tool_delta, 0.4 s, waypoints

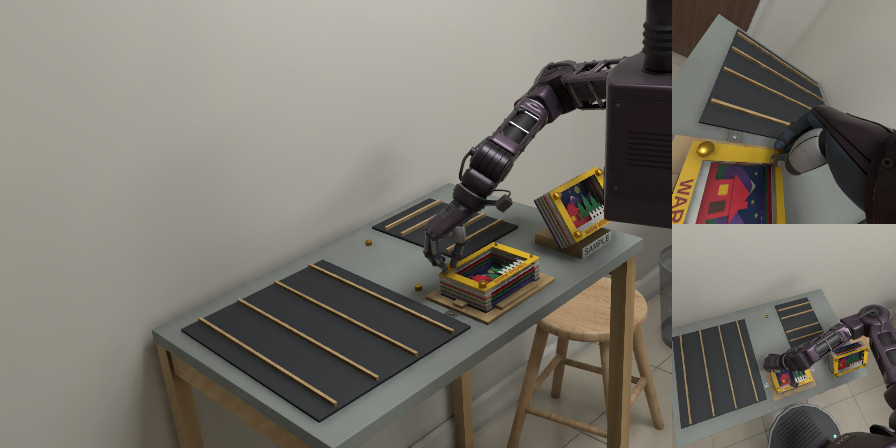R 122 758 1413, 0 100 0, -98 0 -20, 6, tips 13 29 104, 17 46 105, 3 48 105, -10 42 102, -23 44 92. Base. Camera 834, -5 42 91, 99 11 0

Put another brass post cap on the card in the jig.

R499501507500499500494t500509497i500496498m501495498r500500500l501500500 B500500500
